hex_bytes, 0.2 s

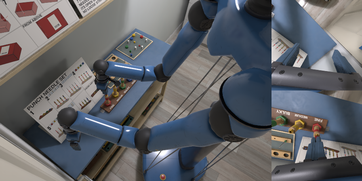R -152 985 637, 0 100 0, -21 0 -98, 2. L -243 927 335, 0 100 0, -1 0 -100, 94. Base. Camera 1143, 2 84 55, 100 -3 0

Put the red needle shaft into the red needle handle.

800800800800800800B93800800800800800800000800800800
